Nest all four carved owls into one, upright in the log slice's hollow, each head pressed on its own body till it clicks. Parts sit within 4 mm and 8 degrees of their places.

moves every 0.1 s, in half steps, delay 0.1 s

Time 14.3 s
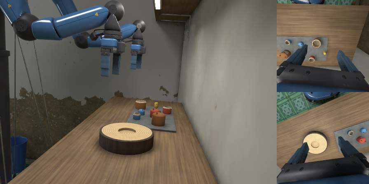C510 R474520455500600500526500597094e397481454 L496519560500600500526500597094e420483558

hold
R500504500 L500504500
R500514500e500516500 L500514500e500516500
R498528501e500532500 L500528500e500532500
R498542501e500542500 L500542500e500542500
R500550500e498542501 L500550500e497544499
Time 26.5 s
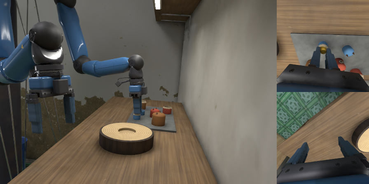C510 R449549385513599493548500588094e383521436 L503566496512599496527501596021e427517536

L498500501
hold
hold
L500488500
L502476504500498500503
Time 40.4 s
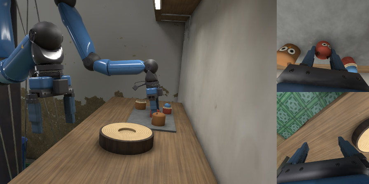C510 R449549385513599493548500588094e383521436 L526570511519598495527500596046e438512538

L501472502
L504450505
L510434513
L526436534
L541448554
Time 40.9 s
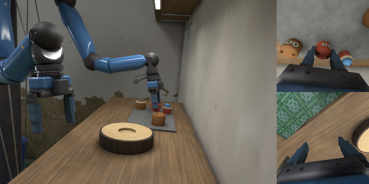C510 R449549385513599493548500588094e383521436 L527558513519598495527500596046e441510539

L553464566
L557478571
L552486564
L540490550499500498500
L524500531
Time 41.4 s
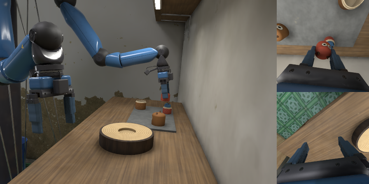C510 R449549385513599493548500588094e383521436 L542550530519598494527500596046e453503545

L511510515
L502508505
hold
L500500500
hold
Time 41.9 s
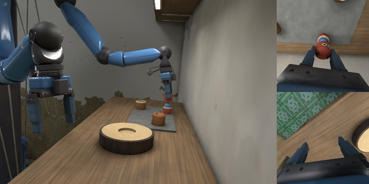C510 R449549385513599493548500588094e383521436 L544552533520598494527500596046e453503545

L499502498
L499510498
L499522498
L499532498
L500538500
L500536500
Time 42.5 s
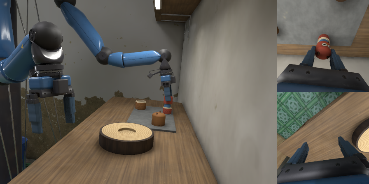C510 R449549385513599493548500588094e383521436 L544558533519598494527500596046e453503545

L500528500
L500520500
L498520501
L498522501
hold
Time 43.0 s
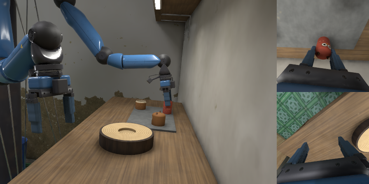C510 R448549385513599493548500588094e383521436 L544562533520598494527500596047e453503545

hold
hold
L498504501
L496490502
L491464504
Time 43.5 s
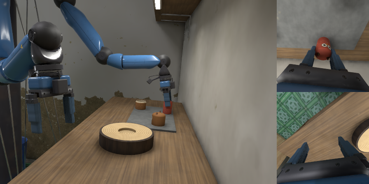C510 R449550385513599493548500588094e383521436 L544562533520598494527500596046e453503545

L482442508
L457444517
L434458524
L420472531
L415482535
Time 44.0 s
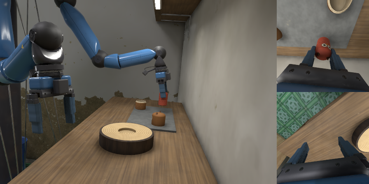C510 R449549385513599493548500588094e383521436 L533550537520598494527500596046e442511548

L411486537
L413486536
L426488530
L442494523
L464506513
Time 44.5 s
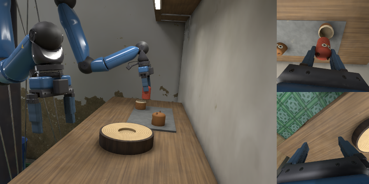C510 R449549385513599493548500588094e383521436 L511546546520598494527500596046e424519551

L484514507
L495510502
hold
hold
hold
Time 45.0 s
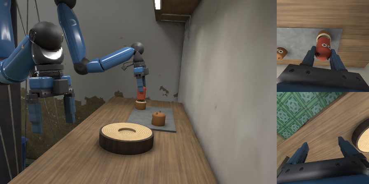C510 R449549385513599493548500588094e383521436 L508548548519598494527500596046e422520552

hold
L501512502
L503528501
L503546501
L500554500
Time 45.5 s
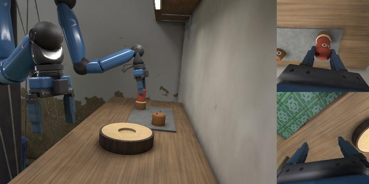C510 R449549385513599493548500588094e383521436 L508554548519598494527500596046e421520552

L500546500
L500530500
hold
L498502501
hold
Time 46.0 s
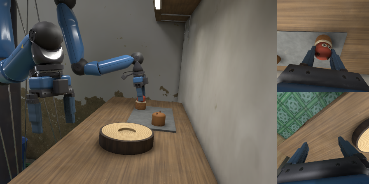C510 R449549385513599493548500588094e383521436 L508561548520598494527500596046e419521552

L500500500
L500500500500500500512
hold
hold
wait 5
L500486500
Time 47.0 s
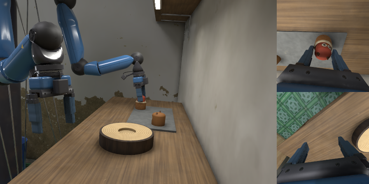C510 R449549385513599493548500588094e383521436 L508562548520598494527500596058e419521552

L501468497
L502446490
L505434481500500500503
L514442457
L522462431499500498505
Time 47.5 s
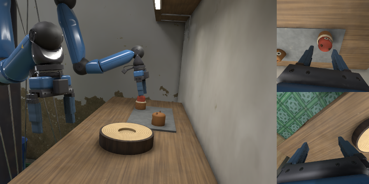C510 R449549385513599493548500588094e383521436 L509549545520598494527500596058e424519550

L527488412
L530506399498500496503
L531510397
L530510399498500496503
L529510398498500496500
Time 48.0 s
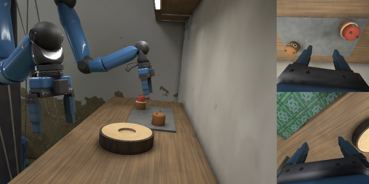C510 R449549385513599493548500588094e383521436 L517548519522597494527500596069e432516541

L529512398498500496503
L532510399498500496500
L531510401498500496500
L528510409498500496500
L524510424498500496500
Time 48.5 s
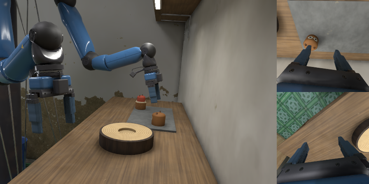C510 R449549385513599493548500588094e383521436 L525551491525597493527500596072e441508529

L514514452
L506518478499502498503
L501512493
hold
L501500502
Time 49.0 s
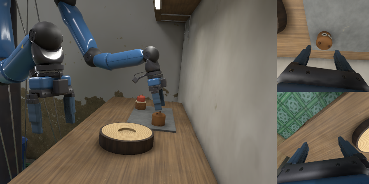C510 R449549385513599493548500588094e383521436 L527555482526596493527500596075e443506525

hold
hold
hold
L501512502
L501528502
L501546502497498499500
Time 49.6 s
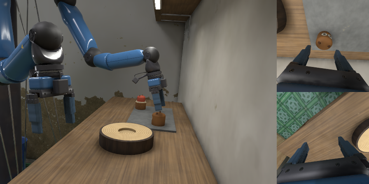C510 R449549385513599493548500588094e383521436 L528557482526596493527500596075e443506525

L501556502
L500550500
L500532500
L500514500
L500504500
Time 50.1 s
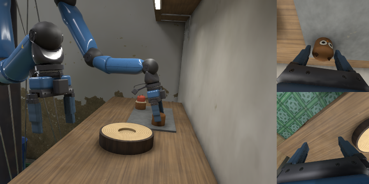C510 R449549385513599493548500588094e383521436 L528569482527596492526501596075e443506526

hold
L498498501500500500476
hold
L500500500
hold
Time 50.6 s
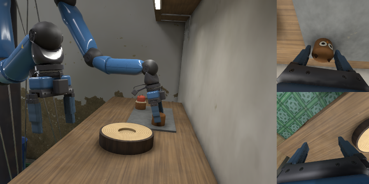C510 R449549385513599493548500588094e383521436 L528569482527596492526501596060e443506526

hold
hold
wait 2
L498486501500500500490
L498472505
L493462523
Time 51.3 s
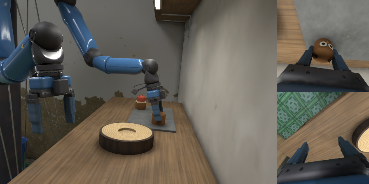C510 R449550385513599493548500588094e383521436 L528566483527596492527501596059e442506526

L485458546
L477462571
L472464591
L469468599
L469468599
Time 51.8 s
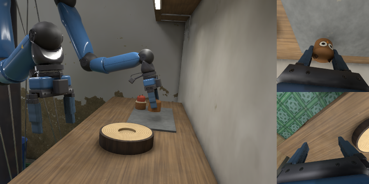C510 R449549385513599493548500588094e383521436 L522555502527596492527501596058e433514537

L470468596
L471468598
L469466599503500501500
L469466599
L469468599
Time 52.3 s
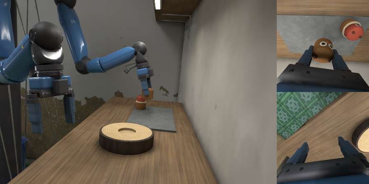C510 R449550385513599493548500588094e383521436 L514546529527596492527500596058e425519547

L471472593
L477484578
L482500558
L489516535
L496522515
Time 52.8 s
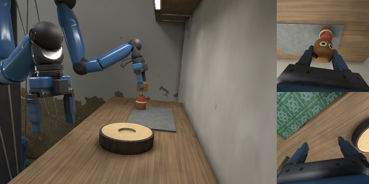C510 R449549385513599493548500588094e383521436 L508544547526596492527500596058e420520552

L500516504
hold
L500500500
hold
L500502500
L500512500
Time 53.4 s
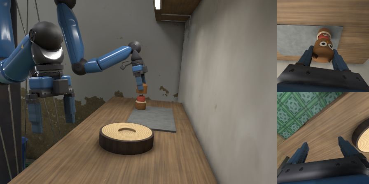C510 R449549385513599493548500588094e383521436 L508546548526596493527500596058e419520552

L500528500
L500544500
L502552499
L500546500
L498534501
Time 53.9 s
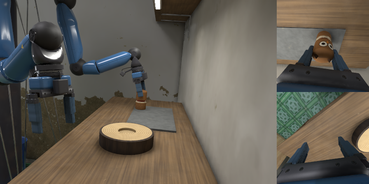C510 R449549385513599493548500588094e383521436 L508557548526596493527500596058e416521552

L500524500
L500522500
L500522500
hold
hold
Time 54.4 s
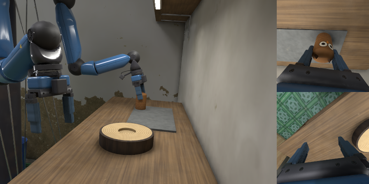C510 R448549385513599493548500588094e383521436 L508559548528596493527500596059e415521552

L500508500
L499492498
L498468486
L496448467
L492456436
